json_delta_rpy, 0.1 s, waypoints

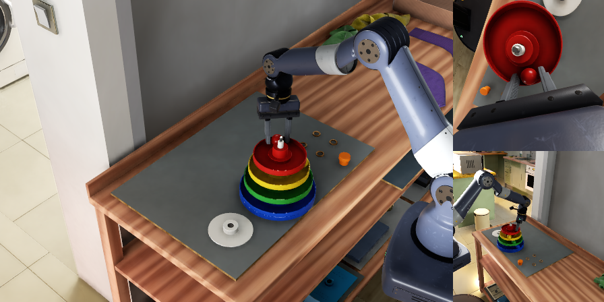R 560 -129 173, -11 17 -98, 83 55 0, 43. Base. Camera 63 1135 1280, 35 -67 -65, -89 -46 0

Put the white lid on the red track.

{"arm": {"position": {"x": 4.3, "y": 13.5, "z": 50.0}, "rotation": {"roll": -1.4, "pitch": -0.6, "yaw": 5.3}}, "base": {"forward": 0.3, "left": -0.3, "turn_left": 0.0}}
